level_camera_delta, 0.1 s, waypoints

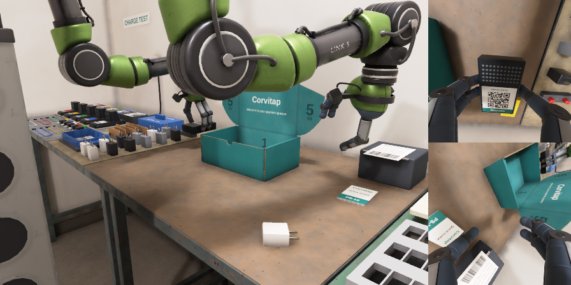R 271 157 676, -23 71 67, -22 -71 67, 69, tips 0 -44 146, 12 42 147, -12 42 146. L -60 217 1049, 11 99 9, -64 0 77, 56, tips 0 36 145, 12 -37 147, -12 -37 147. Base. Camera 299, -1 26 97, 100 3 0

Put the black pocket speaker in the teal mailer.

R500500500500500500501t500500500i500500500m500500500 L500492499500500500486t500480496i500518497m500517497 B501500500
